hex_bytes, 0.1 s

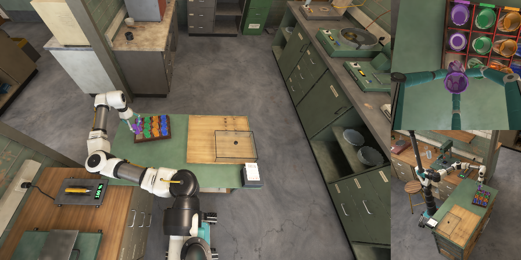R -424 923 592, 0 100 0, 97 0 -24, 35, tips 0 -23 199, 21 13 199, -20 13 199. Base. Head -88 58. Camera 1077, 0 85 53, 100 0 0

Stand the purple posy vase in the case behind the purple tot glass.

8007FC844800800800E1F800800800800800800800800800800800800800800
